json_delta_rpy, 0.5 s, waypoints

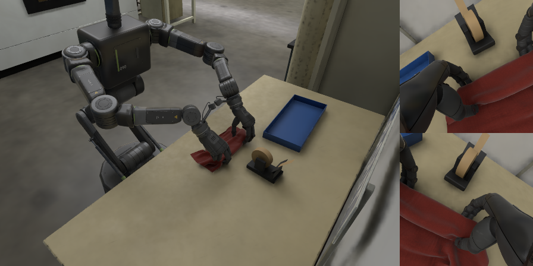R 690 -70 821, 3 17 -98, 100 0 3, 42, tips 14 15 125, 23 71 126, 7 71 126, -10 43 56, -22 42 51. L 691 81 821, 4 -17 -98, -100 0 -4, 42, tips 15 -14 125, 24 -71 126, 7 -71 126, -10 -43 56, -22 -42 51. Base. Camera 1105 -717 1592, -48 60 -64, 78 63 0

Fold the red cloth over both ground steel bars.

{"right": {"position": {"x": 3.2, "y": 0.1, "z": 1.4}, "rotation": {"roll": -0.1, "pitch": -0.4, "yaw": 0.0}, "grip": 0.28, "thumb": {"thumb_x": 3.4, "thumb_y": 33.4, "thumb_z": -8.1}, "index": {"index_x": -1.9, "index_y": -17.4, "index_z": -4.9}, "middle": {"middle_x": -0.9, "middle_y": -17.2, "middle_z": -6.0}, "ring": {"ring_x": -0.2, "ring_y": -0.5, "ring_z": -0.3}, "little": {"little_x": 0.7, "little_y": 0.0, "little_z": 0.6}}, "left": {"position": {"x": 3.4, "y": -0.1, "z": 1.4}, "rotation": {"roll": -0.1, "pitch": -0.2, "yaw": 0.0}, "grip": 0.28, "thumb": {"thumb_x": 2.4, "thumb_y": -35.2, "thumb_z": -9.1}, "index": {"index_x": -2.1, "index_y": 18.7, "index_z": -5.1}, "middle": {"middle_x": -1.1, "middle_y": 16.2, "middle_z": -6.2}, "ring": {"ring_x": -0.2, "ring_y": -0.3, "ring_z": -0.2}, "little": {"little_x": 0.4, "little_y": 0.2, "little_z": 0.4}}, "base": {"forward": 0.1, "left": 0.2, "turn_left": 0.0}}
